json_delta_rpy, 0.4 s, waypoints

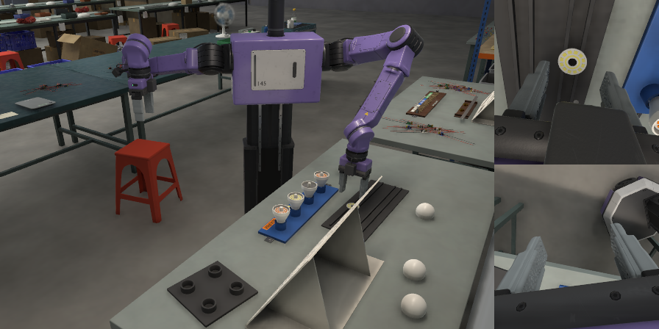R 310 -469 328, 0 0 -100, -97 24 0, 75. L 454 214 77, 0 0 -100, -68 -73 0, 62. Base. Camera 1653 -230 770, -90 7 -43, 8 100 -1

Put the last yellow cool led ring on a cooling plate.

{"right": {"position": {"x": 0.0, "y": -0.8, "z": -0.4}}, "left": {"position": {"x": -1.4, "y": 8.5, "z": -4.6}, "rotation": {"roll": 0.3, "pitch": 0.0, "yaw": 0.0}}, "base": {"forward": -0.1, "left": 0.0, "turn_left": 0.0}}
